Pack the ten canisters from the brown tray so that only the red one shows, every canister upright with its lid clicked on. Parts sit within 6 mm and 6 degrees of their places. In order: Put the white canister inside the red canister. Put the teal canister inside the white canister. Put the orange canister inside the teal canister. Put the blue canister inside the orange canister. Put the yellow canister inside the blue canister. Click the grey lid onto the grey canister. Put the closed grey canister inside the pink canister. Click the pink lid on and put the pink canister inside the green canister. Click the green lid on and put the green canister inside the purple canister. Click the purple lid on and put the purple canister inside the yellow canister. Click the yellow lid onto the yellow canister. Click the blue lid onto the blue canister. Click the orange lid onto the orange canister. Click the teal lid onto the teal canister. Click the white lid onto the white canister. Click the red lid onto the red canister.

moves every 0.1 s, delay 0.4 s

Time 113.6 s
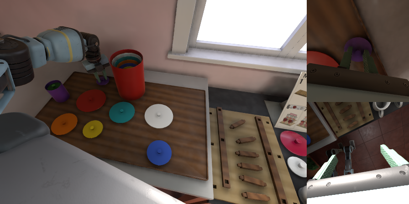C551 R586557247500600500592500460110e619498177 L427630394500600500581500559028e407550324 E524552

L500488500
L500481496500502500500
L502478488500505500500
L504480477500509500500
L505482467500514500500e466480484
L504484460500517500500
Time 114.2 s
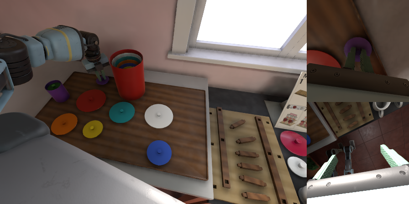C551 R586557247500600500592500460110e619498177 L427628394500600500581500559014e407549324 E524552

L502485457499518500500
L497485458499518500500
L492485459499518500500
L484485462499517500500
L476485468499517500500
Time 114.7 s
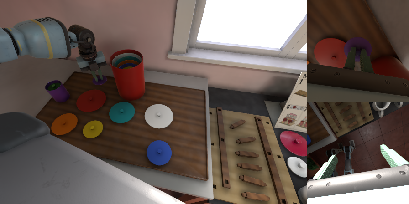C551 R586558247500600500592500460110e619498177 L429618380500600501591500541014e391540317 E524552

L468485475499518500500
L463485483500518500500
L460487491500518500500
L459491498499517500500
L459494503499517500500
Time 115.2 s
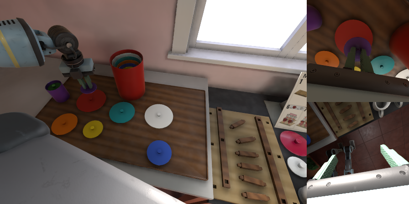C551 R586558247500600500592500460110e619498177 L423610359500600500600500509014e373538303 E524552

L460496506500517500500
L466497506500515500500
L474498506500511500500
L484499505500507501500
hold
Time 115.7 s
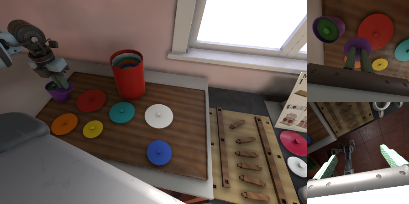C551 R586558247500600500592500460110e619498177 L402604355500600500597499476014e363539290 E524552

L499500500
hold
hold
L494501507500500499500
L488503513500500498500
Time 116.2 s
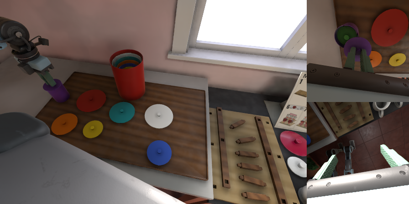C551 R586558247500600500592500460110e619498177 L390603358500600500591500459014e361539287 E524552

L486505516499500497500
L486506515
L491508510500500499500
L496509504500500499500
L499510501
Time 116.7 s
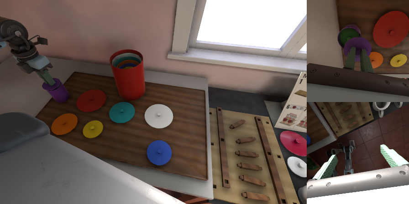C551 R586558247500600500592500460110e619498177 L387603360501600499591498459014e362539288 E524552

L500510500
L500510500
L500510500
L500510500
L500514500
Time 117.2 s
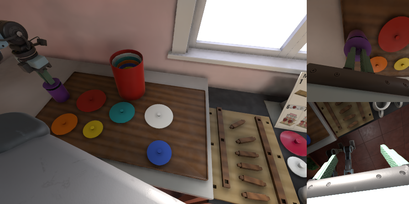C551 R586558247500600500592500460110e619498177 L383608365504600498591496459014e364540292 E524552

L499518500
L499522499
L499521499
hold
hold
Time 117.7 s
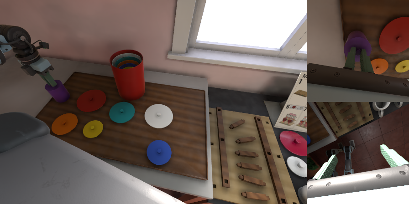C551 R586558247500600500592500460110e619498178 L383611366504600499591496460014e364540293 E524552

L500515499
L499509499
L500503499
L500497499
L500489499
L502482500
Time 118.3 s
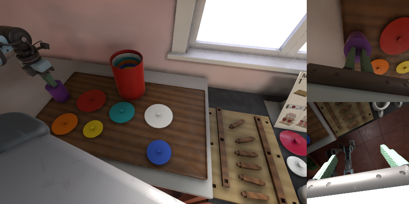C551 R585558247500600500592500460110e619498178 L382611366503600500591497460014e364540293 E524552

L509477501500503500500
L517474503501506500500
L527468505501509500500
L533464504500512501500
L537461505501513501500
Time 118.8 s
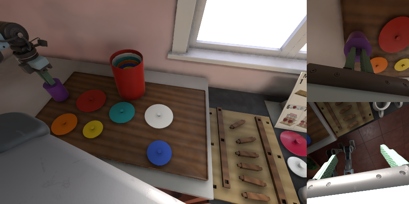C551 R586557247500600500592500460110e619498177 L383607365504600499591496459014e364540291 E524552

L538462505501513500500
L538462505500513500500
L538462505500513500500e518486519
L538462505501513500500e520484519
L538462505501513500500e521484519
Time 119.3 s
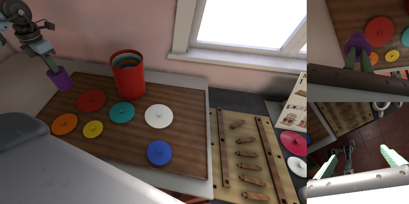C551 R586557247500600500592500460110e619498177 L398590367503600499583497444014e367537296 E524552

L536464505500513501500e523484518
L536464505501513500500e525483519
L538472505501513500500
L542478506500514500500
L546483507500516501500
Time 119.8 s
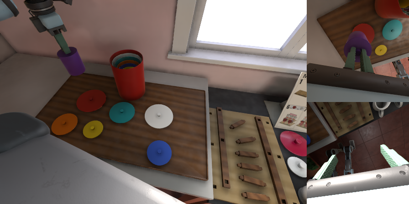C551 R586558247500600500592500460110e619498177 L418570370502600499566498425014e377530306 E524552

L550485507501517501500
L551489506501518500500
L550493506500518500500
L546501507500516500500
L539508506501513501500
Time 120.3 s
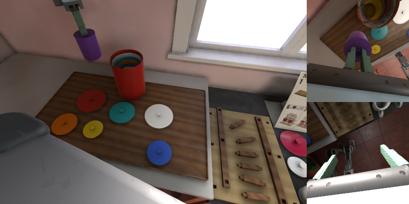C551 R586557247500600500592500460110e619498177 L440555373501600499544499410014e393522316 E524552

L525513504501509500500
L512514501500505500500e507502502
L503510500
L501502500
hold
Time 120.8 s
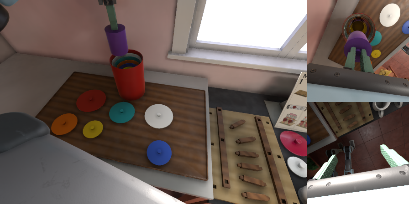C551 R586558247500600500592500460110e619498177 L466554376500600500515500401014e413520324 E524552

hold
hold
L500508500
L500518501
L499527501
L500530500
